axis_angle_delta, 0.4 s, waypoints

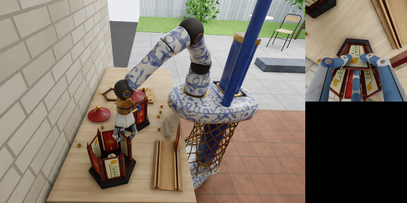R 498 277 161, 5 2 -100, -18 98 1, 26, tips 0 -21 147, 18 11 147, -19 11 147. Base. Camera 485 822 765, -16 -79 -60, -99 17 4

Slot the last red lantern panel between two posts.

position: -0.5 -0.1 3.6; rotation: -0.03 0.56 -0.83 1.2; gripper: 2.6; thumb: 0.0 0.0 0.1; index: 0.1 0.0 0.0; middle: 0.0 -0.1 0.0
base: 0.0 0.0 0.0
